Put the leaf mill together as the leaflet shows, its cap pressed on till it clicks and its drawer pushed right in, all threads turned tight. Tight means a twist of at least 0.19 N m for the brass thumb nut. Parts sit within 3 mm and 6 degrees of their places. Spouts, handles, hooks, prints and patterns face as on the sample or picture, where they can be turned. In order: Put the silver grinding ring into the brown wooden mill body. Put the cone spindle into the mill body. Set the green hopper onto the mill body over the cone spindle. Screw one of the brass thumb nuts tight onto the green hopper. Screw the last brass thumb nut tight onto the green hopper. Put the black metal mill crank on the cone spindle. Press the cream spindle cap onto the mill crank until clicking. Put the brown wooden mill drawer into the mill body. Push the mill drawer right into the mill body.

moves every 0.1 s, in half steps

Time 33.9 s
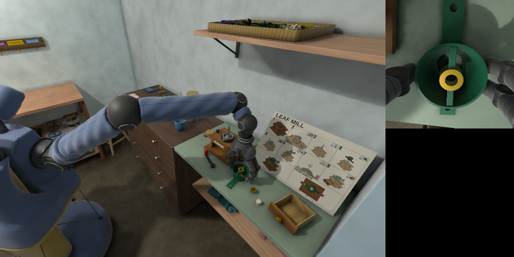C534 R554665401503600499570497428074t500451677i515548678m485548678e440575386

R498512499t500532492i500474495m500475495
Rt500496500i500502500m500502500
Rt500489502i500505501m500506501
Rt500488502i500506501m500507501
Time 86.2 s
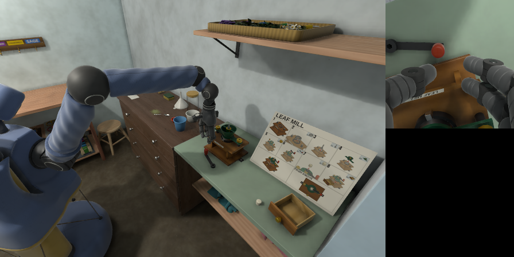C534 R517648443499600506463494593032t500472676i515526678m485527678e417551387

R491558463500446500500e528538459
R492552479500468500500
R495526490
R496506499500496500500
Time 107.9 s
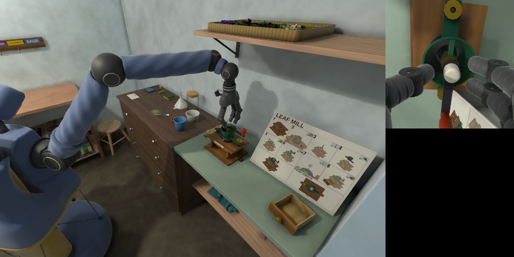C534 R545626450509599504576490564040t500469676i515531678m485531678e421548418

hold
hold
Rt500503500i500497500m500497500
Rt500504500i500496500m500496500
Ri500496500
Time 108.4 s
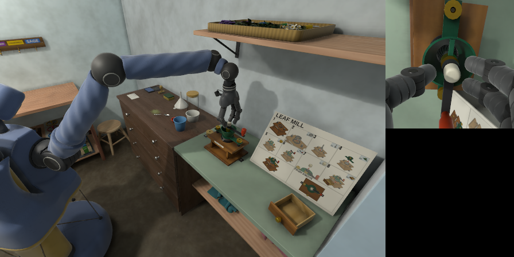C534 R545626450509599504576490564032t500472676i515527678m485527677e421548418

Rt500504501i500496501m500496501
Rt500504501i500496501m500496501
Rt500504500i500495500m500496500
Rt500506500i500494500m500495500
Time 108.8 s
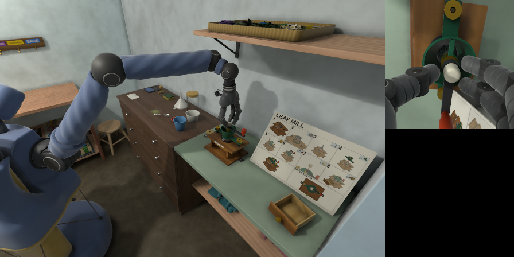C534 R545626450509599504576490564023t500477677i515522678m485523678e421548418

Rt500506500i500494500m500495500
Rt500505500i500494500m500495500
Rt500505500i500494500m500495500
Rt500506500i500494500m500495500
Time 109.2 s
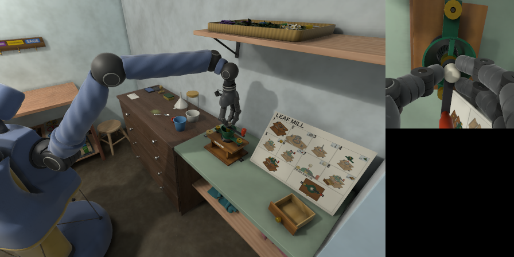C534 R545626450509599504576490564012t500482677i515516679m485518679e421548418

Rt500500499i500494500m500499500
Rt500507497i500495498m500495498
Rt500519491i500486493m500485494
Rt500529485i500480489m500478490
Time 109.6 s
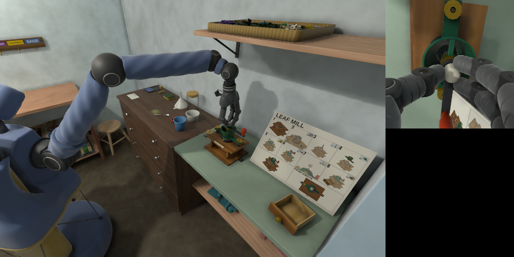C534 R545626450509599504576490564007t500485676i515513678m485515678e421548418

Rt500523489i500484492m500483493
Ri500484493m500483493
Rt500523489m500482493
Ri500483492m500482492
Rt500524488m500481492
Rt500525488i500482492
hold
Rt500526487i500481491m500480491
Rm500479491
R496492499t500526486i500480491
Rt500527486m500478490
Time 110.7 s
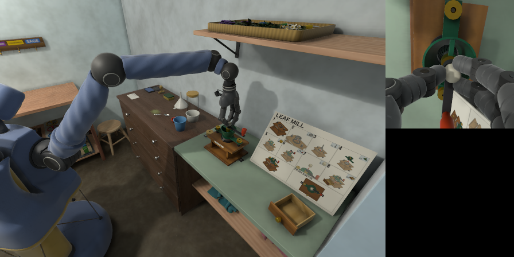C534 R545626450509599504576490564006t500485676i515512677m485515678e421548418

hold
Rt500528485i500479490m500477489
Ri500478490
R498494499500502500500t500529484i500478489m500476489
R496494499500506500500t500530484i500477489
R496496499500508500500
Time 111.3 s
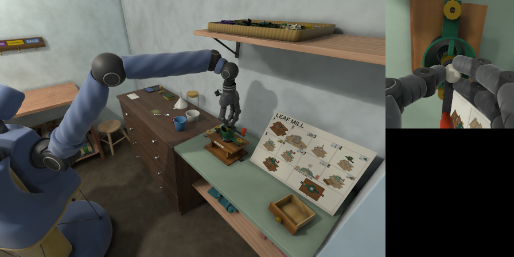C534 R545625450509600503578491562006t500485676i515512677m485515678e421548419

hold
Rt500516493i500488495m500487495
Rt500499500i500499500m500499500
Rt500499500i500501500m500501500
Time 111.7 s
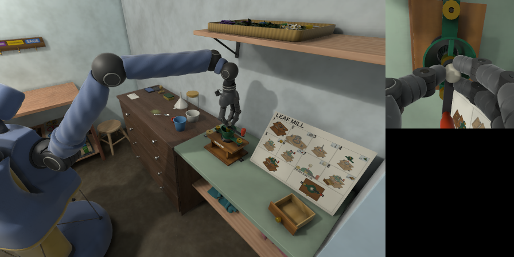C534 R545626450509600503579491561008t500484676i515513678m485516678e421548419

Rt500498500i500502500m500502500
Rt500498499i500503499m500503499
Rt500493499i500509499m500508499
Rt500487500i500517500m500515500
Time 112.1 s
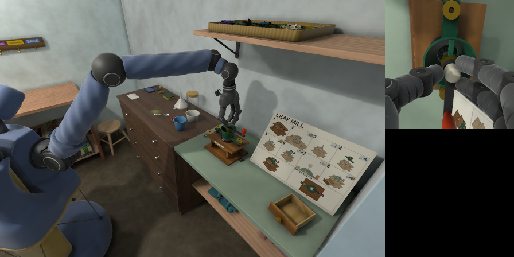C534 R545625450509600503579491561016t500480676i515517677m485520678e421548419

Ri500514500m500512500
Ri500507500m500505500
Ri500501500
hold
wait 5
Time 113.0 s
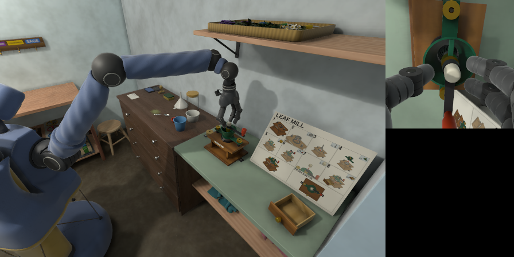C534 R545625450509600503579491561039t500469676i515530678m485530678e421548419

R504498487
R515498473
R529498457
R539496445
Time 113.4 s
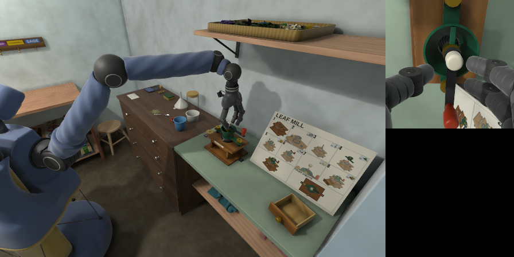C534 R547625446509600503579491561038t500469676i515530678m485530678e423550419

R541498440
R535498444
R521496462
R506496481
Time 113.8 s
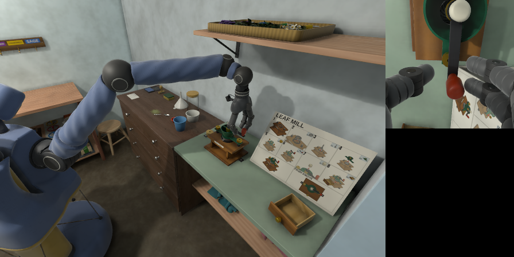C534 R556626435509600504579491561038t500469676i515530678m485530678e428554420

R496494492
R493496496
R495496496
R495498496
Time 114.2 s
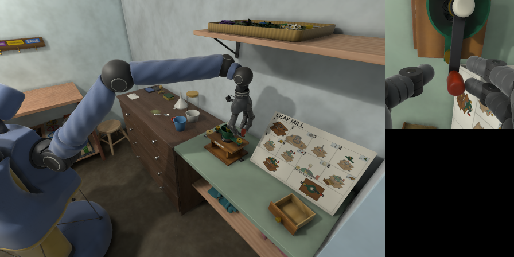C534 R556625433509600503579491561038t500469676i515530678m485530678e428554419

hold
hold
hold
R507496490
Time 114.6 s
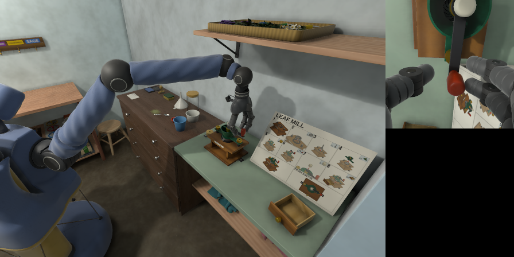C534 R555626433509600503579491561038t500469676i515530678m485530678e428554419

R517494480
R532496466
R541496452t500504500i500497500m500497500
R540504435501502498500i500496500m500491500
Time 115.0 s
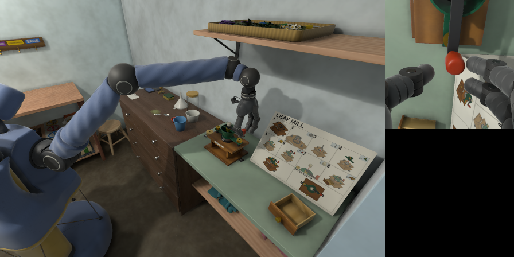C534 R562625426509600503579491561037t500470676i515529678m485530678e433559422

R532510420501504496500t500504500i500496500m500496500
R524518407503506497500t500504500i500496500m500496500e528536459
R519522401503506497500t500504500i500496500m500496500
R517526401501506496500t500504500i500496500
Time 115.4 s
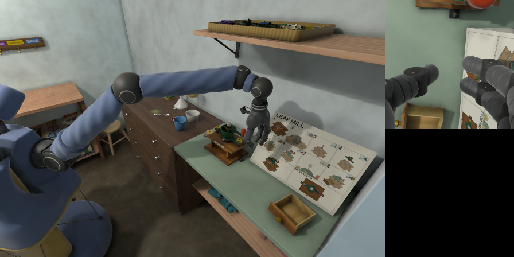C534 R568629408511599505581488558026t500475676i515524678m485523678e438565414

R518528399501508496500t500506498i500496499m500496499
R518528399501508496500t500501500i500498500m500499500
R516528398501508496500t500505499i500497499m500496499
R516526398501506496500t500498501i500500501m500501501
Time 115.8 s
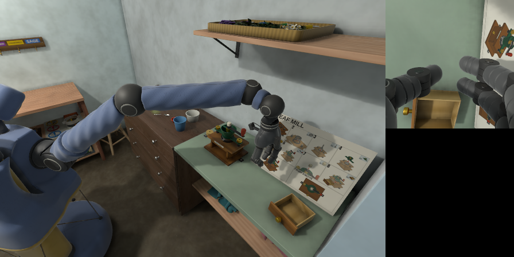C534 R573636386513599506584486553018t500479676i515521677m485520677e441572402

R518526399501506496500t500503499i500498499m500497499
R517526401501506496500t500497501i500501501m500502501
R517526401501508496500
R516526398501508498500
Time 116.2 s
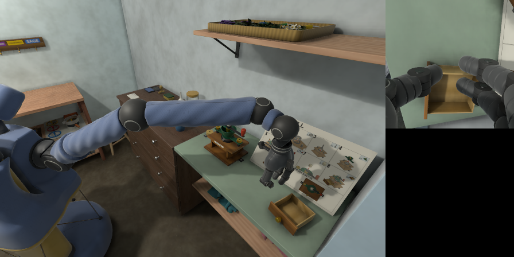C534 R577642364516598508586483548019t500479676i515521678m485520678e447583393

R517528401501506498500e543590465
R517530401501506496500
R515528408501506496500
R509534440
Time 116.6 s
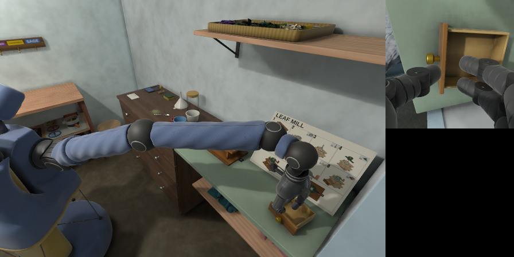C534 R581649342517598509588480544021t500478676i515521678m485521678e453599384

R504536476498502499500
R497520495
R496504501499502497500
hold
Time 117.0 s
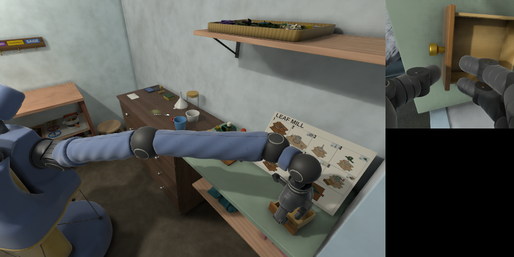C534 R582654339518598509588480543021t500478676i515521678m485521678e454603382

hold
R496504501t500502500i500497500m500498500
R495510503t500504499i500496499m500496499
R495516503t500502500i500498500m500498500
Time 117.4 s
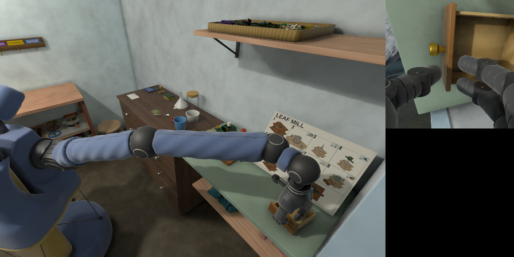C534 R582655339518598509588480543019t500479676i515520678m485520678e454603382

R495522503t500505499i500496499m500496499
R495522503t500500501i500500501m500500501
R495514503i500501500m500501500
hold
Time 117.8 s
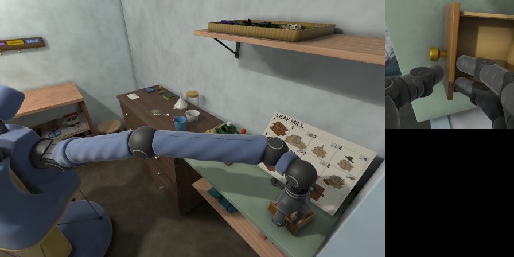C534 R582660339518598509588480543013t500482676i515517678m485518678e453602381

Rt500499500
hold
Rt500505500i500496500m500495500
Rm500496500
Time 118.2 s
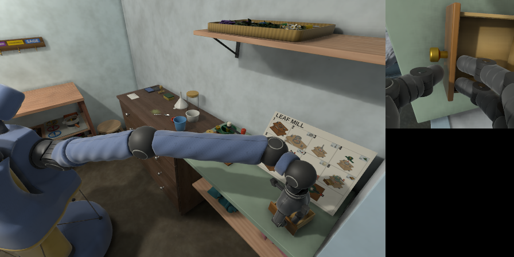C534 R582660339518598509588480543011t500483677i515517678m485517678e453602381

Rt500505500i500496500m500495500
Rt500505500i500495500m500495500
Rt500505500m500495500
Rt500501500i500499500m500499500
Rt500512494i500491496m500491496
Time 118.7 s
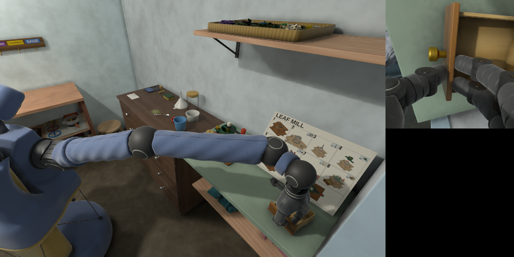C534 R582660339518598509588480543005t500486678i515514678m485514679e453602381

Rt500524487i500482492m500482491
Rt500531481i500476488m500476487
hold
R496496501500500500500i500476488m500476488
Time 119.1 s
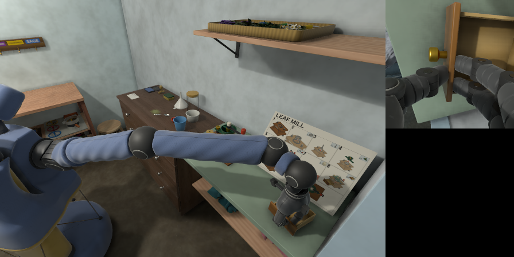C534 R582661339518598509588480543001t500489676i515513677m485512677e454602381

Rt500529483
Rm500476489
hold
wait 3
R495498503
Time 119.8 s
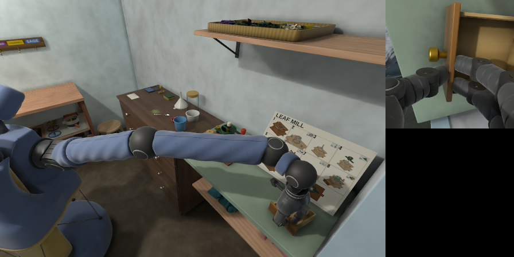C534 R582661339518598509588480543001t500489676i515513677m485512677e454603381

R494498504
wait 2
R496496501
R496494501
R492478504
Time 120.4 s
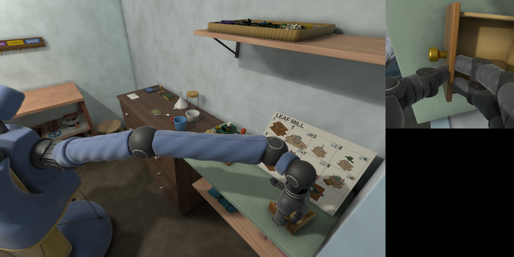C534 R582661340518598509588480543001t500489676i515513677m485512677e454602381

R486464510
R466468527500498500500
R445482545500496500500e461430490
R430486561500494500500
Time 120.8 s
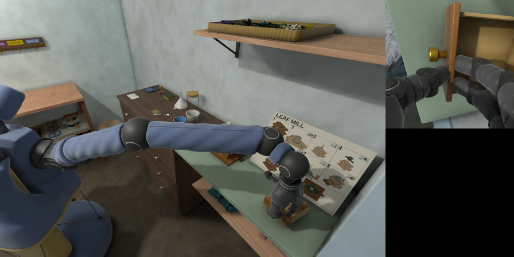C534 R576656345518598508587480544001t500489676i515513677m485512677e447590380

R421490569500492500500
R418494572501492503500
R418496572501492503500
R419496575501492503500
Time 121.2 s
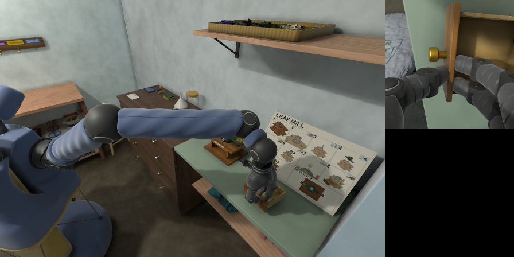C534 R562655358518598509585480548001t500489676i515513677m485512677e428572367

R418494577501494503500
R421494575503494503500
R423496576503494503500
R423496576501494503500
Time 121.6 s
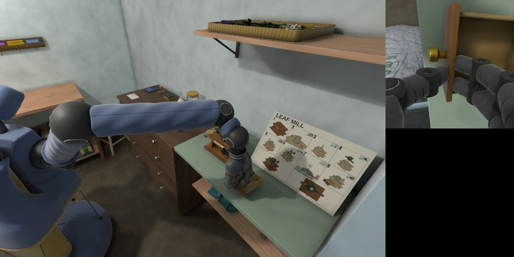C534 R543654376517598509583481553001t500489676i515513677m485512677e415565357

R422498578501494503500
R425498581e477506467
R430500580504496501500e490526459
R430502580503494503500e496524467
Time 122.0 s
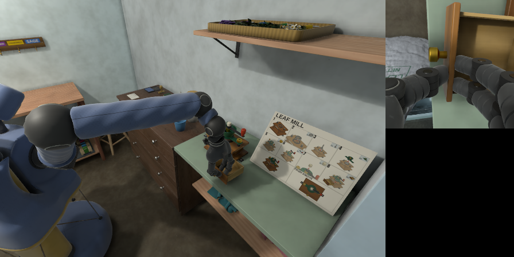C534 R527654393517598510581481556001t500489676i515513677m485512677e406565348

R431504583501494503500
R432504585501494503500
R432506585501494503500
R454506569
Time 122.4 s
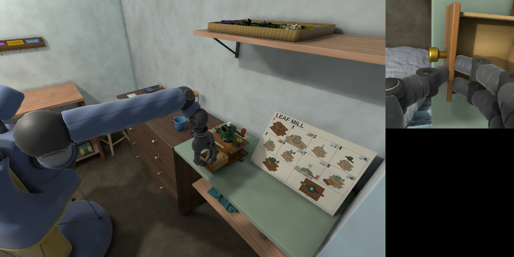C534 R513656410516598510578481559001t500489676i515513677m485512677e403566344

R481510551501498503500
R500508527
hold
R499496502
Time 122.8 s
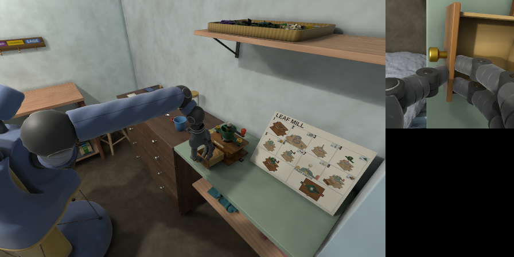C534 R511658417514598511578482560001t500489676i515513677m485512677e406566346

R497496501502500501500
hold
R501498503
R505498504499500502500
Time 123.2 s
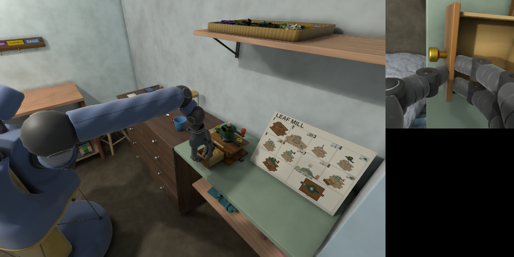C534 R511658417514598511578482560001t500489676i515513677m485512677e406567346

R512498508
R518500514501498503500
R526500523
R533498528
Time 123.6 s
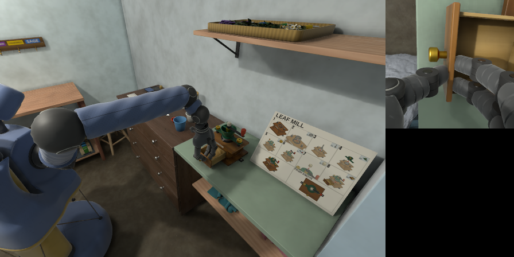C534 R515658420512599512578483560001t500489676i515512677m485512677e411567350

R536496531
R538498533
R533500529
R526500525
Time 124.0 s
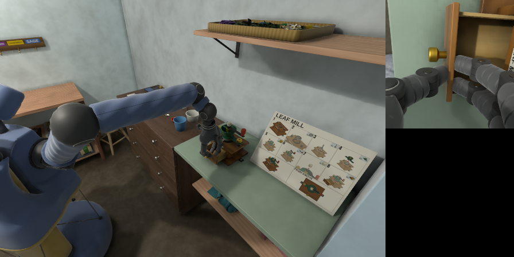C534 R523658425512599511578484561001t500488676i515512677m485512677e417567357

R517498518501500496500
R511496512
R506498508
R503498505
